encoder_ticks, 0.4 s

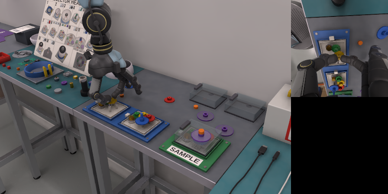R joints 32 42 -6 130 34 7 -40, 453 -294 839, 4 -3 -100, 87 -49 5, 6, tips 0 -17 158, 30 102 174, 0 12 160, -30 95 176. Torso joints 581. Camera -315 -661 1348, 81 26 -52, 28 -96 -5
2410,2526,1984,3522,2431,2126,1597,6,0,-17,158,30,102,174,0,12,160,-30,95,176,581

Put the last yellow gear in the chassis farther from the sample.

2413,2529,1988,3521,2431,2122,1597,0,0,-12,155,30,107,170,0,5,156,-30,95,176,582
